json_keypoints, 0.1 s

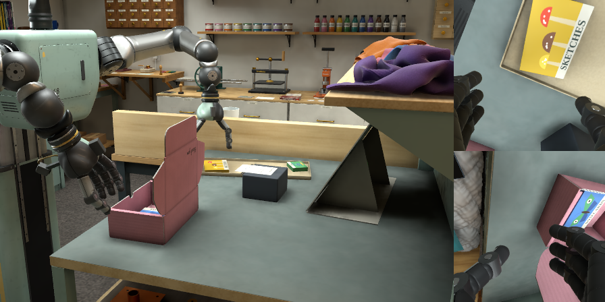R 494 -292 994, 26 40 -88, -45 86 25, 47, tips 0 -33 145, 23 32 147, 0 32 146, -23 31 147. L 423 342 955, 6 -13 -99, 79 61 -3, 110, tips 0 65 145, 23 -63 147, 0 -63 147, -23 -63 147. Base. Camera 1117 -1032 1352, -40 88 -26, 91 42 0
{"right": {"points": [462.8, -339.9, 1099.5, 509.3, -320.8, 985.5, 479.1, -263.4, 1002.6], "thumb": [0.0, -33.2, 144.6], "index": [23.0, 31.7, 146.5], "middle": [0.0, 31.6, 146.4], "ring": [-23.0, 31.3, 146.7]}, "left": {"points": [415.6, 357.7, 1073.8, 474.9, 381.7, 953.3, 371.4, 302.7, 956.9], "thumb": [0.0, 65.0, 144.7], "index": [23.0, -62.9, 146.8], "middle": [0.0, -62.9, 146.9], "ring": [-23.0, -63.5, 146.7]}, "base": [0.0, 0.0, 0.000]}

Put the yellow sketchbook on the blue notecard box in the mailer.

{"right": {"points": [462.8, -339.6, 1099.6, 509.4, -320.8, 985.5, 479.0, -262.9, 1002.6], "thumb": [0.0, -33.3, 144.5], "index": [23.0, 31.8, 146.5], "middle": [0.0, 31.7, 146.4], "ring": [-23.0, 31.4, 146.7]}, "left": {"points": [416.5, 409.3, 1065.2, 478.3, 426.9, 944.6, 365.0, 362.0, 947.8], "thumb": [0.0, 64.7, 144.7], "index": [23.0, -63.2, 146.8], "middle": [0.0, -64.0, 146.8], "ring": [-23.0, -63.8, 146.6]}, "base": [0.0, 0.2, 0.000]}
